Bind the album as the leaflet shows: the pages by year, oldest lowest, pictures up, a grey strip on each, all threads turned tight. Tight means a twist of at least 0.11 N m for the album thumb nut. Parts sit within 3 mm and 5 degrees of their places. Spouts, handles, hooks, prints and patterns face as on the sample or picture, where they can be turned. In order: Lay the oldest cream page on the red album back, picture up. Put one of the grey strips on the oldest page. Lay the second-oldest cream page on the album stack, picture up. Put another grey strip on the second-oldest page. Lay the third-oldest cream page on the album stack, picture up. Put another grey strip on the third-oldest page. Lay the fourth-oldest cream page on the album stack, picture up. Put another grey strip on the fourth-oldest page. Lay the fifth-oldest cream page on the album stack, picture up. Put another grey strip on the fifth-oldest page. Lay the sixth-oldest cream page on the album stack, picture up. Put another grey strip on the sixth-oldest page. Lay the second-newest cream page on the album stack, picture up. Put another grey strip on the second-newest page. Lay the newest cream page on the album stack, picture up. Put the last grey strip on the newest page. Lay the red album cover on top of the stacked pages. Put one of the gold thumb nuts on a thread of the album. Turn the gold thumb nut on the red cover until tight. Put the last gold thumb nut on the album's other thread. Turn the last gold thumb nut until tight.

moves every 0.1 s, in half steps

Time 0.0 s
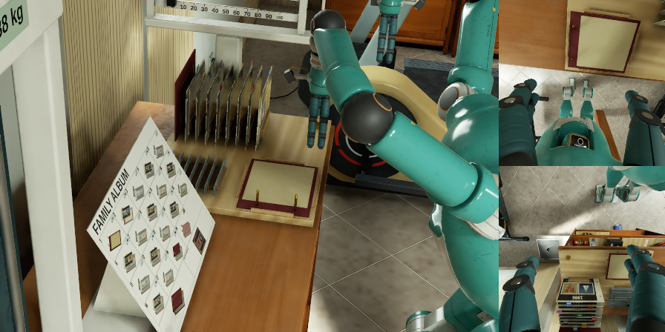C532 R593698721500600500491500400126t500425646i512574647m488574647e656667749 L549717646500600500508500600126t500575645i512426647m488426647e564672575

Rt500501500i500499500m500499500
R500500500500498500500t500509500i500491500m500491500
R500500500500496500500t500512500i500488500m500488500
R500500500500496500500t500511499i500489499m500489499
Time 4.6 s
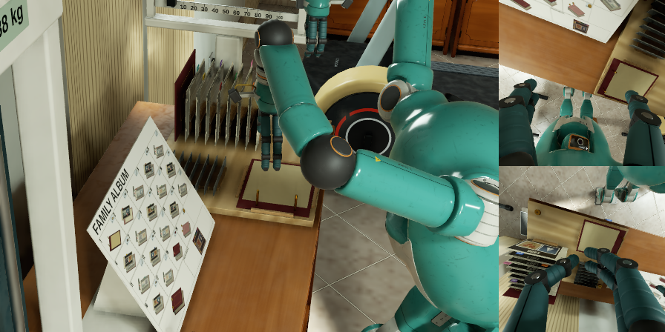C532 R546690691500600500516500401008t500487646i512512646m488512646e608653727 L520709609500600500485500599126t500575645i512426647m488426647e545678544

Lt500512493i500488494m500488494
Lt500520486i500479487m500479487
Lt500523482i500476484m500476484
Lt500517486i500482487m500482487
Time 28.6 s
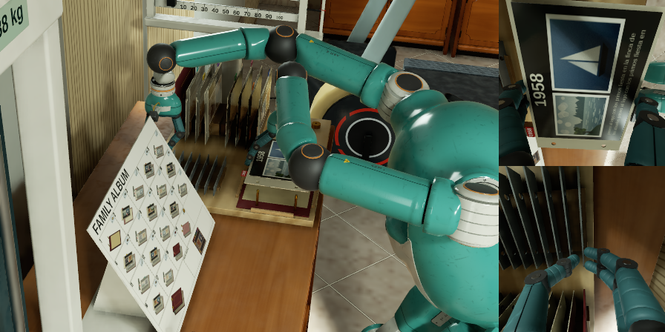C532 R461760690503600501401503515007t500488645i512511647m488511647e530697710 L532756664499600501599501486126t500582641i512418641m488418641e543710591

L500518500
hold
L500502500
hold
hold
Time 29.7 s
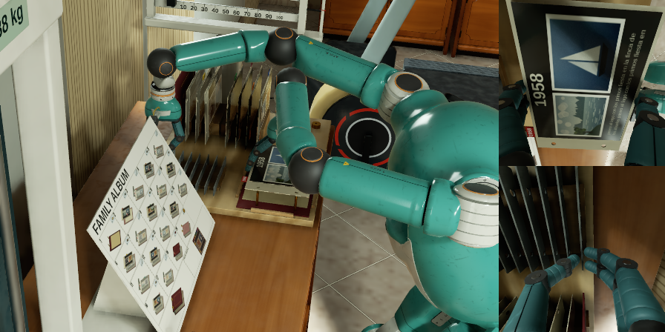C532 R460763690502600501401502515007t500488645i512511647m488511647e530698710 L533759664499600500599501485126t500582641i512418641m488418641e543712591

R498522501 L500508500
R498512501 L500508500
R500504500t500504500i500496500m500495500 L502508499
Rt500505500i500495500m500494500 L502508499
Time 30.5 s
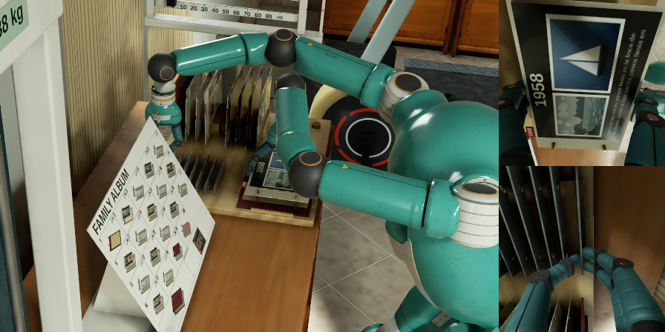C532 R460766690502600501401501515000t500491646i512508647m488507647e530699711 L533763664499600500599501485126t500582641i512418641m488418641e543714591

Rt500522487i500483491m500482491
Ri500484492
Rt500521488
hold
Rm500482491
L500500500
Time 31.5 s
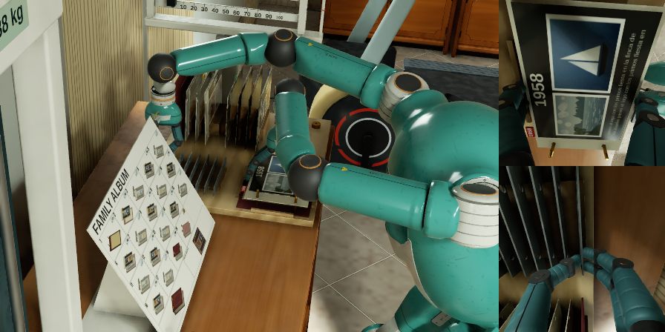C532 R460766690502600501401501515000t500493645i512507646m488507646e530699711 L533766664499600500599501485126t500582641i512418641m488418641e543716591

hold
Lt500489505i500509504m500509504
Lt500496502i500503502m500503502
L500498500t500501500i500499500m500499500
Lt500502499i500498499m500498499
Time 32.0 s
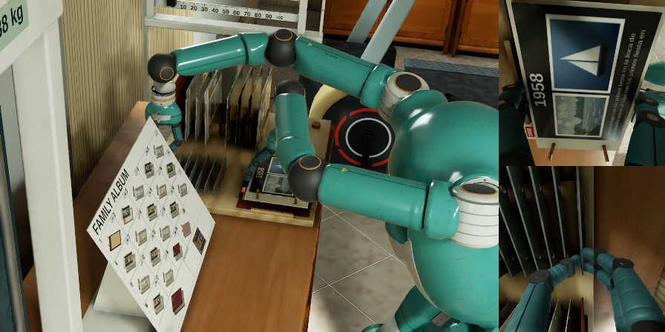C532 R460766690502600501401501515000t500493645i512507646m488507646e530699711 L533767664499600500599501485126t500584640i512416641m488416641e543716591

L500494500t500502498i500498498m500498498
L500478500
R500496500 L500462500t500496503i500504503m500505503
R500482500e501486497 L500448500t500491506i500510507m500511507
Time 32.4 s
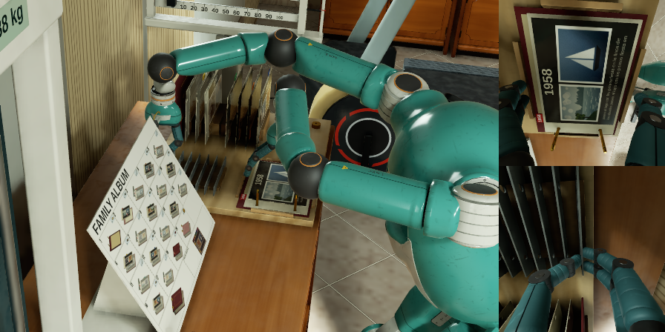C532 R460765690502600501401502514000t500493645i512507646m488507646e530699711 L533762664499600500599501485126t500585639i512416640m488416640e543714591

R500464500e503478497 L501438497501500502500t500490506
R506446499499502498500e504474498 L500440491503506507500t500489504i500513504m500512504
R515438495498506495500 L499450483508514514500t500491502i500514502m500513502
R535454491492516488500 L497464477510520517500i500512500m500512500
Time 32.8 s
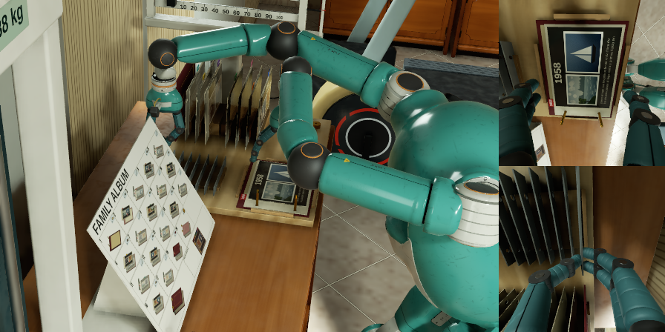C532 R462755690503600500401503517000t500493645i512507646m488506646e531694711 L533750662494600504598507481123t500571646i512431647m488431647e542707588

R553470485490522483500 L497474477513522518500i500511500m500511500
R561482484488526479500 L495480478513522520500t500496500i500511500m500511500e484490446
R562484481487528480500 L494480476513522520500t500491500i500512500m500512500
R560486482487528480500 L492480477513522518500t500490500i500512500m500511500
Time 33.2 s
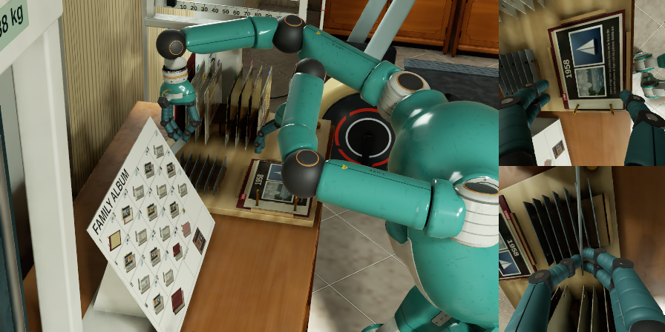C532 R472750686514599492407516532000t500493645i512507646m488506646e535692717 L532745658482597514592522468106t500567646i512444647m488443647e539705576

R561486484487528480500i500483491 L491482480513522518500t500490500i500511500m500511500
R561488484487526480500e531490534 L488484483513520520500t500491499i500512500m500512500
R561488484487526480500 L483484486513520520500t500491499i500512500m500512500
R563486483487528480500 L479486487513522518500t500491500i500512500m500512500
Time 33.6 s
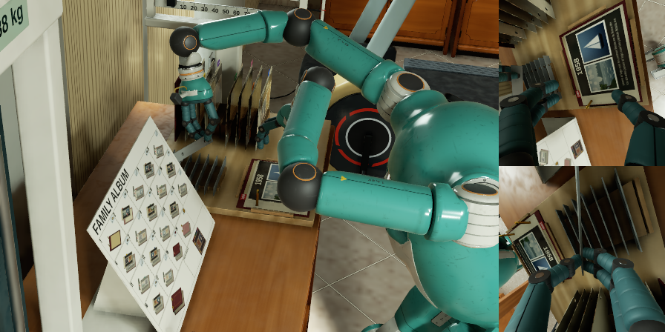C532 R486748682525594478419533548000t500493645i512507646m488506646e541690724 L529741655471592527581539456079t500554646i512458647m488458647e537706566

R561486484487528480500 L476488491513522518500t500490500i500512500m500512500
R563486485487526480500 L473490494513522520500t500490500i500512500m500512500
R563488483487526480500 L470490496513522520500t500490500i500505500m500505500
R563488483487528480500 L466492498513522520500t500489500i500505500m500505500
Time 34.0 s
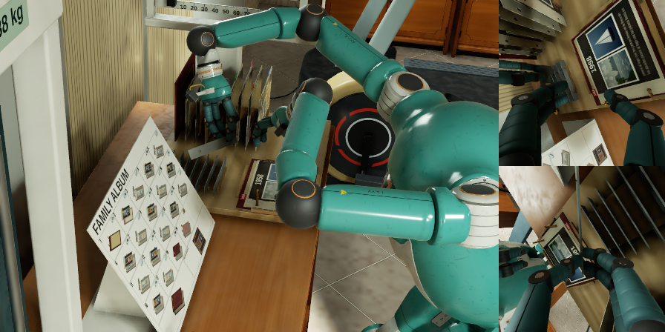C532 R500744678532587463436548559000t500493645i512507646m488506646e549690733 L523738653464584541566554448054t500542646i512472647m488471647e537710556

R559488485487526482500 L462494499512522521500t500488500
R553488487490522483500 L461494502513522520500i500501500m500501500
R545490489491520484500 L461494502513522520500t500497499i500504499m500505499
R531494491493514490500 L463496501513520518500t500497500i500501500m500501500
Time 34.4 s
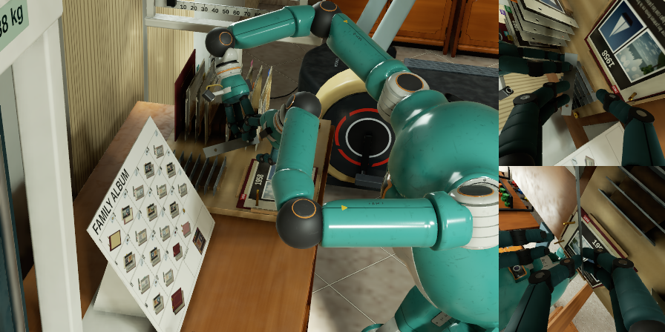C532 R513741674534579448457562566000t500493645i512507646m488506646e558690740 L514736654460572557545570444038t500530645i512475647m488475647e537715548

R518496496495508494500 L470496500509516516500t500496499i500503499m500503499
R510498498 L476496500507512510500t500490498i500507498m500506498
L486498502505508506500t500499500i500501500m500501500
R500502500500500500500 L494500501t500501501i500497501m500497501
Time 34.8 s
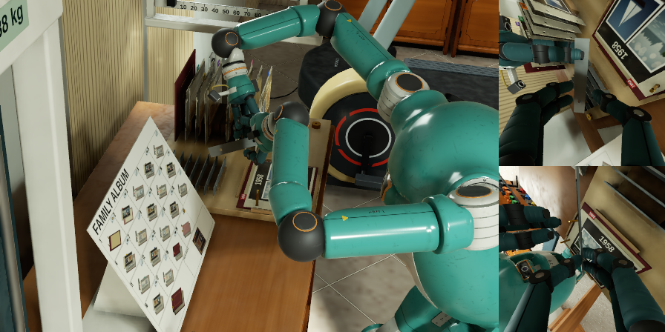C532 R516741673534576445461564566000t500493645i512507646m488506646e560690741 L509736654460565565533576444027t500524644i512480645m488479645e538718545

L498500501
R500500500
hold
hold
L495506509497502497500
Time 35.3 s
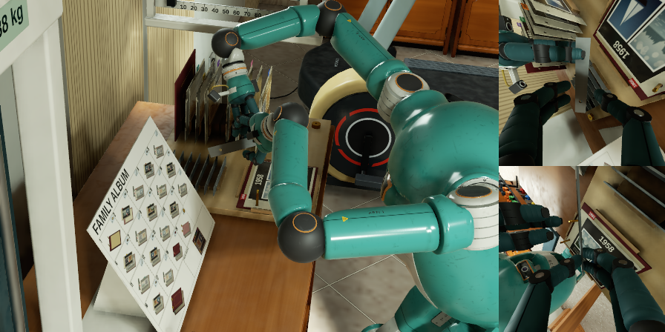C532 R516741673534576445461564566000t500493645i512507646m488506646e560690741 L509735654460564565533576445034t500527645i512476647m488475647e538718545

L488514518493502494500
L485520524493500494500
L484522527493500494500e497492532
L487520521
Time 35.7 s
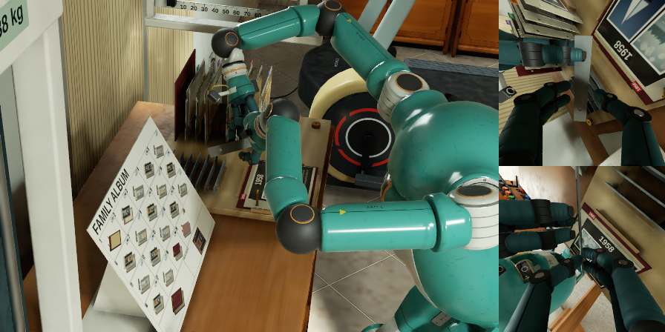C532 R516741673534576445461564566000t500493645i512507646m488506646e560690741 L506740659463569562536572441034t500527645i512475647m488475647e537717551

L491514515
L496510506
hold
hold
Lt500496500i500504500m500504500
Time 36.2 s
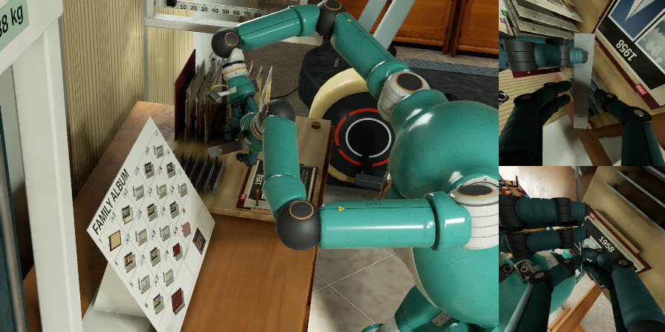C532 R516741673534576445461564566000t500493645i512507646m488506646e560690741 L505742661463570562536572440034t500527645i512475647m488475647e537718553

Lt500495500i500505500m500505500
Lt500495500i500505500m500505500
Lt500495500i500505500m500505500
Lt500495500i500504500m500505500
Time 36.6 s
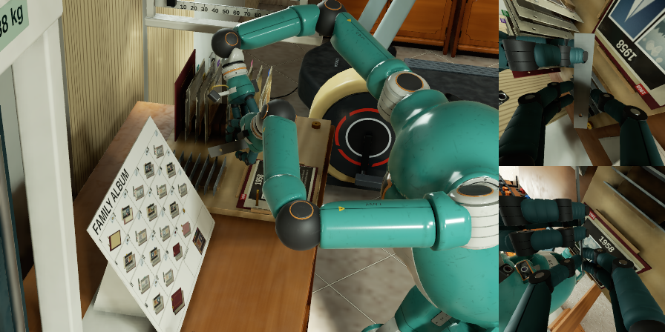C532 R516741673534576445461564566000t500493645i512507646m488506646e560690741 L505741661463570562536572440025t500522645i512480647m488480647e537718553

Lt500497499i500503499m500503499
Lt500495498i500504498m500504498
hold
Lt500494498i500505499m500504499
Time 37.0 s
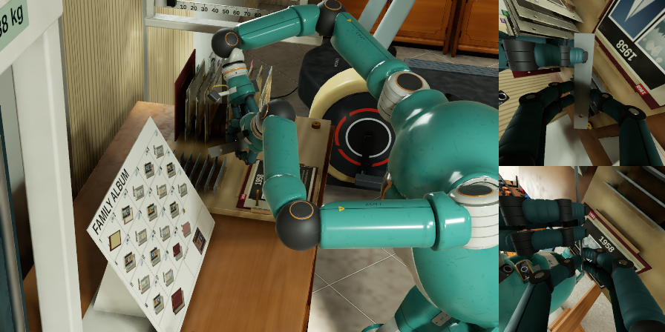C532 R516741673534576445461564566000t500493645i512507646m488506646e560690741 L505741661463570562536572440021t500519645i512482646m488482646e537718553

hold
hold
Rt500511495i500491496m500491496
Rt500499500i500499500m500499500
Rt500499500i500501500m500501500
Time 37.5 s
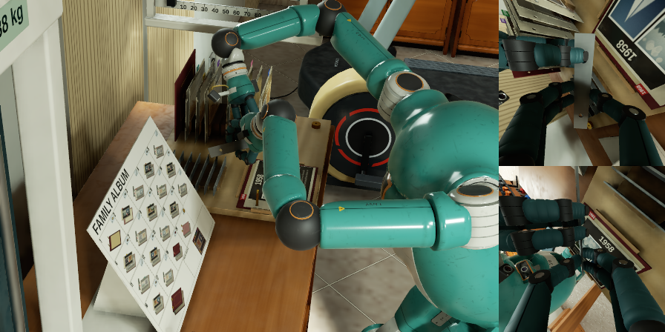C532 R516741673534576445461564566000t500492645i512507646m488507647e560690741 L505741661463570562536572440020t500519645i512482647m488482646e537718553

Rt500498500i500503500m500503500
Rt500497499i500504499m500504499
Rt500495500i500505500m500506500
Rm500504500
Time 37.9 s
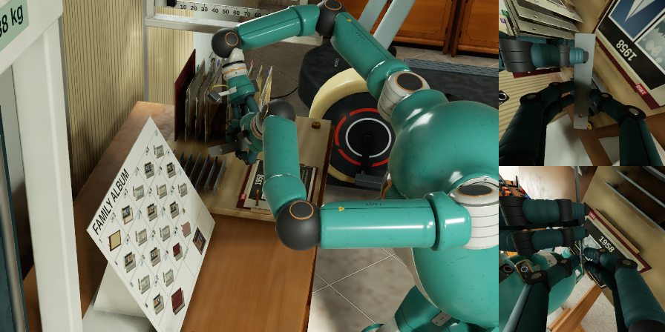C532 R516741673534576445461564566006t500488645i512511646m488511646e560690741 L505741661463570562536572440020t500519645i512482647m488482646e537718553

hold
R497492508m500501500
R490478517t500499500
R487466530502494505500 L504500498497502499500
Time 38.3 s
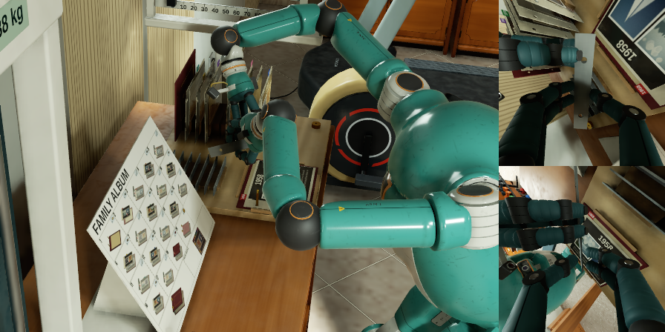C532 R515739675534576445461564566011t500486645i512513646m488514647e560690741 L505741661463570562536572440020t500519645i512482647m488482646e537718553

R491460539508484512500 L509500496493506499500
R494454546512478517500 L516500491486512498500
R498454549513474520500 L522500486481516497500
R501454550513470520500t500502500i500499500m500498500 L527502481479518496500
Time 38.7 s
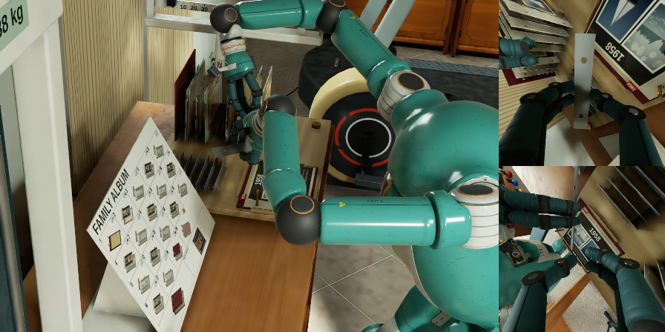C532 R513731683533583454447556564012t500485645i512513646m488514647e562688741 L507742659468574559533567433020t500519645i512482647m488482646e537714553

R501456550513470520500t500509497i500493498m500493498 L530502480473520494500
R499462551514472522500t500503499i500498499m500498499 L530502480473522494500
R499470553516472521500t500509496i500492497m500492497 L531502482473524494500
R502480554515470519500t500497502i500502501m500502501 L530504480472524495500
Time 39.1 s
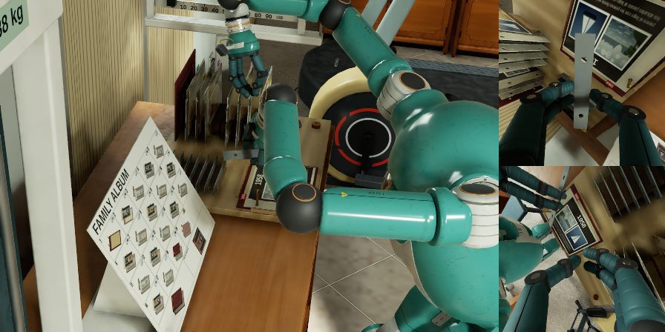C532 R513721696526592472424538553001t500491643i512509645m488509645e564686741 L515742654481587546522549416020t500519645i512482647m488482646e537709555

R502490554513470520500 L530506478472522495500
R504498557513470520500i500504502 L528510479473522494500
R505502559515470519500 L525512478473522494500
R503504560515472519500 L522514477472522495500
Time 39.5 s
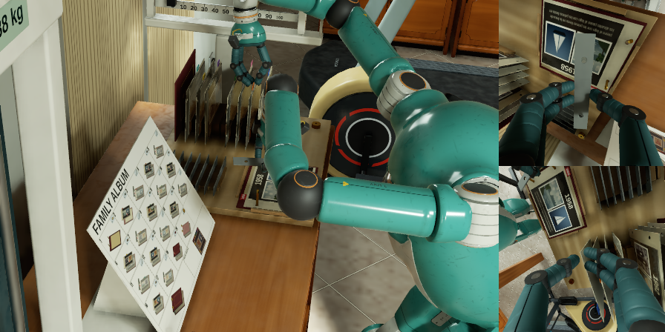C532 R514720709517598487409521537006t500488645i512511646m488511646e569686744 L521744649491595530508530405020t500519645i512482647m488482646e537705559

R502502558515470519500 L522514477472522495500
R504508553513472520500 L520516476473522494500
R503520547512476517500 L519518474473522494500
R501530532509484511500 L517520479476520495500
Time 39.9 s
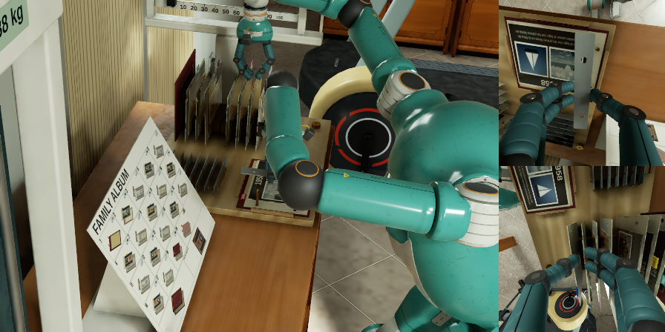C532 R514722720506600498402506520007t500488645i512511646m488511646e577687748 L525747643497599513494513401020t500519645i512482647m488482646e537702564

R500532515 L513528485480516496500
R500524504501498502500 L508530488488510497500
R500512500 L504526494
L501518497498500501500
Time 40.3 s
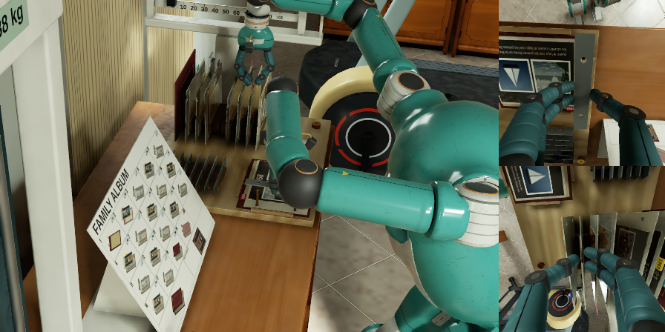C532 R515728723502600501401502515007t500488645i512511646m488511646e580688749 L528754640501600501484501401020t500519645i512482647m488482646e537704566

L500508500
hold
hold
R500508500 L499506503
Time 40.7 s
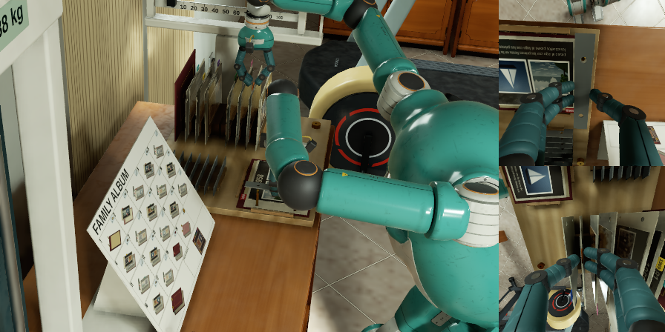C532 R515728723502600501401502515007t500488645i512511646m488511646e580688749 L528755640501600501485501401020t500519645i512482647m488482646e537705566

R499520498 L499510503
R499526498 L501512502
R498526501 L500510500
R498522501 L500510500
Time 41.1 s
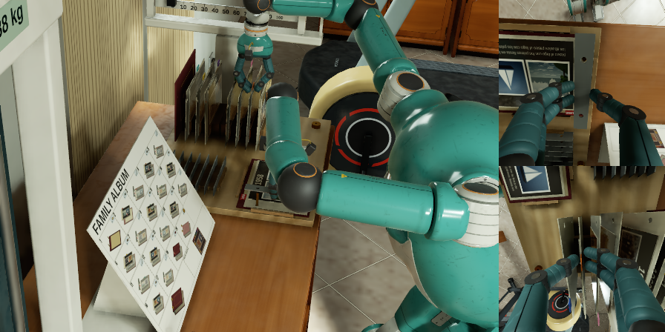C532 R514732723503600501401502515007t500488645i512511646m488511646e581688749 L528757640501600501485501401020t500519645i512482647m488482646e537706566

R499518498 L500510500
L500510500
Rt500504500i500496500m500496500 L500508500
Rt500505500 L500508500
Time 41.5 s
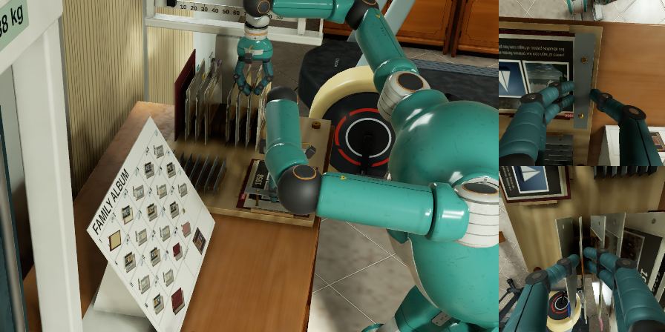C532 R514734723502600501401502515003t500489646i512510646m488510646e581688749 L528759640501600501485501401020t500519645i512482647m488482646e537707566

Rt500505500i500496500m500496500 L500508500
R500504500t500501500i500499500m500499500 L500506500
Rt500509495i500494497m500494497
Rt500517491i500487494m500487494
Rt500523486i500483491m500483491
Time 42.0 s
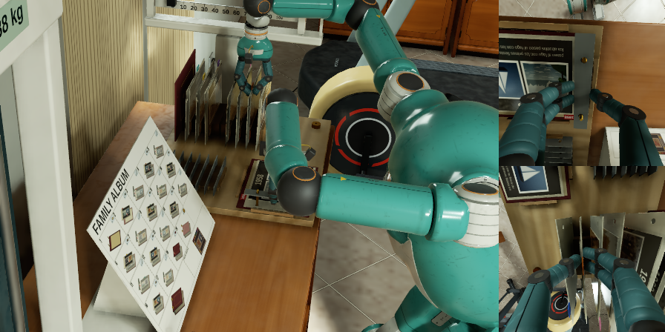C532 R514734723502600501401502515000t500492645i512508646m488508646e581688749 L528760640500600501485501401020t500519645i512482647m488482646e537708566

R500504500499500498500t500521488
Rt500521488i500483492
L498502501
L498510501
R500500500 L500520500
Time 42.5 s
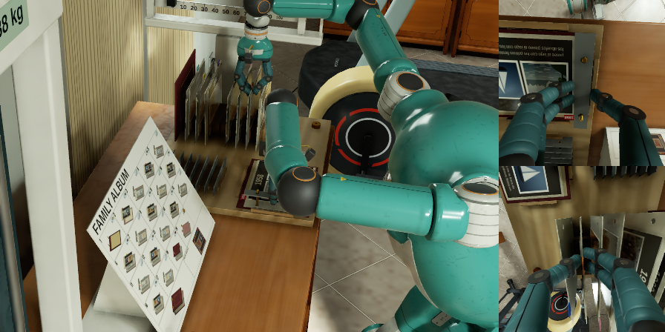C532 R514734723502600501401502515000t500492645i512507646m488508646e581688749 L528761640501600501485501401020t500519645i512482647m488482646e537709566

R500484500 L500524500
R500466500 L500520500
R501448497 L500510500
R500438489 L500504500t500496499i500504499m500503499
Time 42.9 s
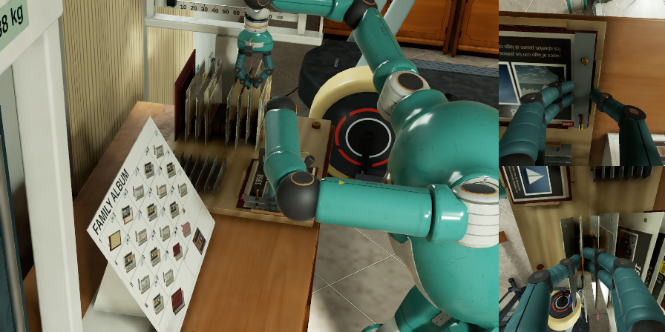C532 R514728723502600500401502515000t500492645i512507646m488508646e580688749 L528765640501600501485501401020t500519645i512482647m488482646e537711566

R495450459 L500500500t500499500i500501500m500501500
R490470428 L500498500t500501500i500499500m500499500
R487486407 Lt500502500i500498500m500498500
R487494396 L500494500t500500499i500500499m500500499
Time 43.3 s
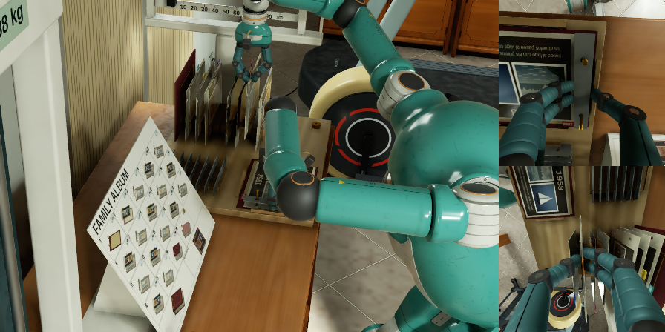C532 R512720709502600501401502515000t500492645i512507646m488508646e571686745 L528765640501600500485501401023t500521646i512481647m488481647e537711566

R486500395e441486465 L500478500t500501500i500499500m500499500
R486500395 L500460500t500506500i500493500m500494500
R487498396497500499500 L501444502502498499500t500514500i500485500m500485500
R486498395 L502436504504496500500t500522500i500478500m500478500
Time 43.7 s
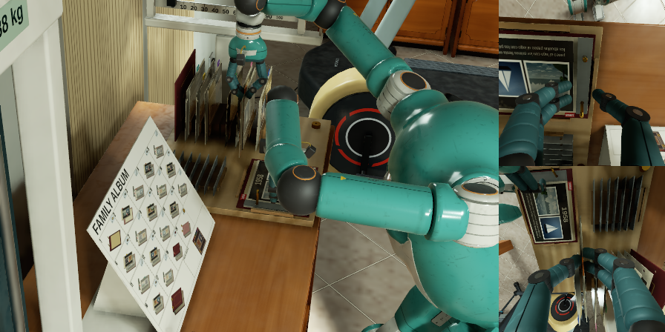C532 R509720686503600501401503515000t500492645i512507646m488508646e557683736 L528757641501600501485501401035t500527645i512474647m488475646e537707566

R485500397 L504444509510492502500t500526500i500475500m500474500
R487500403499502498500 L507456515517486503500t500527500i500473500m500473500
R492500433494512492500 L506466519521484504500t500525500i500472500m500472500e500488480
R496502471489522485500 L507474521523484503500t500526498i500476499m500476499
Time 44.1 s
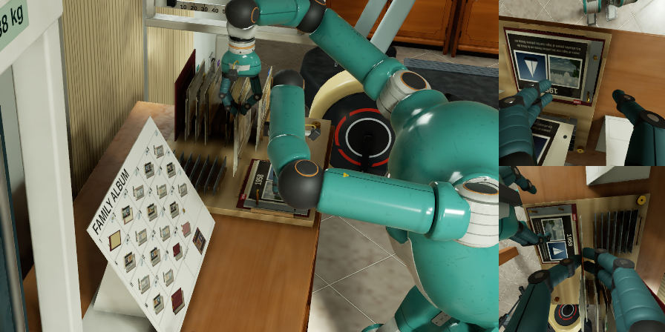C532 R506720666505600499402505519000t500492645i512507646m488508646e545682725 L529747644498599512494512401100t500559646i512442648m488442647e537703564

R499504503487526482500 L508474523523484503500t500526494i500473493m500473493
R502506514487528480500 L508476523522484505500t500523490i500476489m500475489
R504504518487528480500 L505476522522482505500t500516491i500483490
R504504518487528480500 L505478522521484504500t500508494m500491494
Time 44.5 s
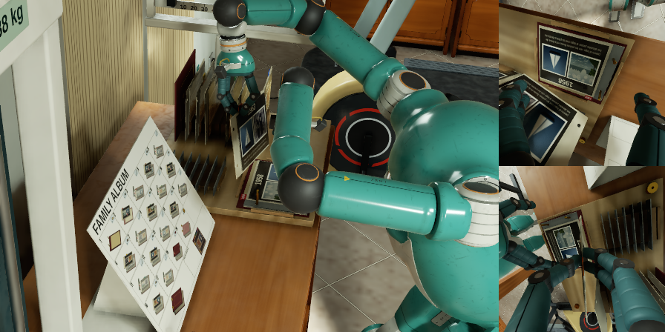C532 R507721668518598487410522537000t500492645i512507646m488508646e546684727 L531741649492596528505529404126t500588638i512413639m488413639e537703560

R504504518487528480500 L505480522521484504500t500504497
R504506518487528482500 L503482521522484505500
R504504518487526482500 L501484522522484505500
R504504518488526479500 L501486522521484504500
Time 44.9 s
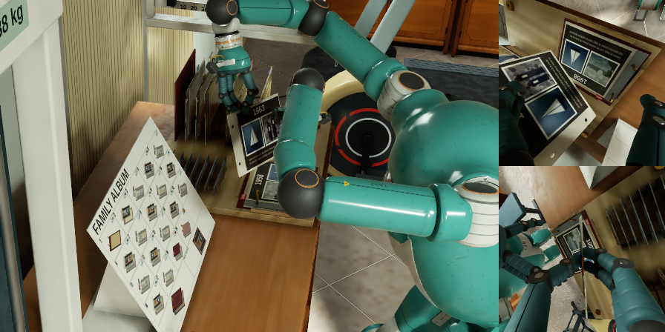C532 R508722671526593474422536551000t500492645i512507646m488508646e549686731 L531737654485590540514542411126t500592635i512410636m488410636e537704558

R504504518488528479500e519504518 L501488522521484504500
R504506518487528480500e522502519 L498490521524482505500
R504504518487528482500 L496490521524482505500
R504504518489526481500 L496492521522484505500
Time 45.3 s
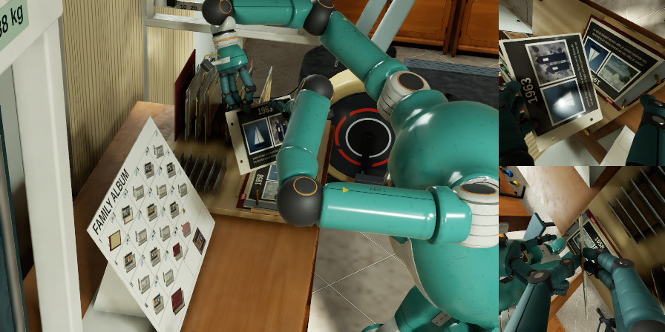C532 R509723675533584458443554562000t500492645i512507646m488508646e553687735 L530734659475580554525559423126t500592635i512410636m488410636e537707556

R505504515490524483500 L495492524522484505500
R503504512492520486500 L495494522521484504500e500512500
R501502508493514490500 L494494520520484504500
R501502506495508494500 L495494518520486504500
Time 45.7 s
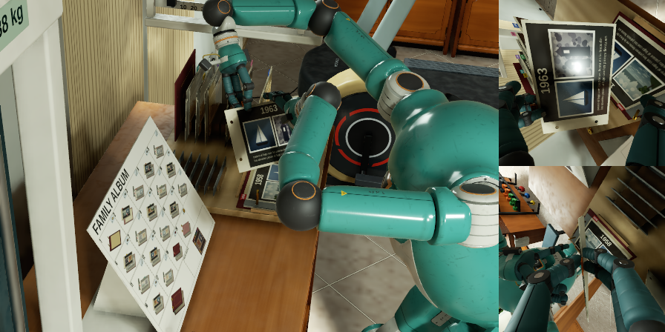C532 R509723677534578447459563566000t500492645i512507646m488508646e557689738 L529732664465570562531571437126t500592635i512410636m488410636e537710557

R502502504498504496500 L498498514515490504500
R500500500499502498500 L498498510510492502500
L498498505505496502500
R500500500 L499500503
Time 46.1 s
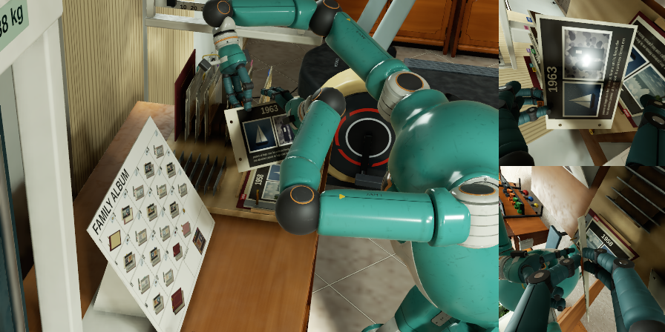C532 R510724677534576445461564566000t500492645i512507646m488508646e557689739 L528732667460564565533577445126t500592635i512410636m488410636e537713558

hold
hold
L495512509502500504500
L490524517506500508500
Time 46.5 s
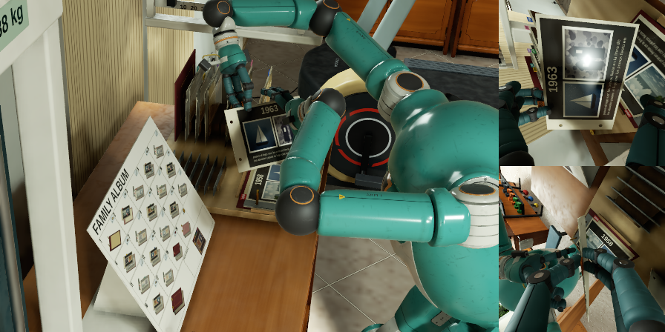C532 R510724677534576445461564566000t500492645i512507646m488508646e557689739 L528733668459563566531578445126t500592635i512410636m488410636e537714558

L486532524507500510500
L483532525506500508500
L486524522
L489516516501500502500
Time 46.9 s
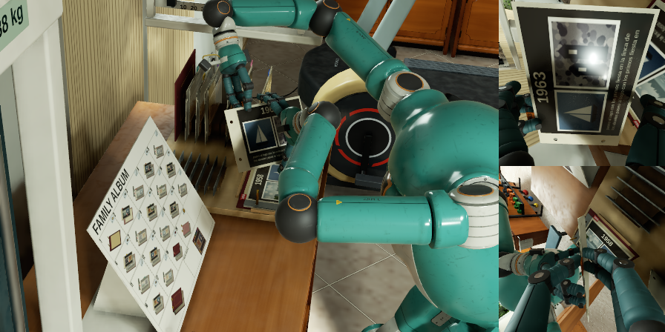C532 R510724678534576445461564566000t500492645i512507646m488508646e557689739 L525739673455558568527581448126t500592635i512410636m488410636e537720561

L493506510
L497502503
hold
Lt500494504i500504503m500505503
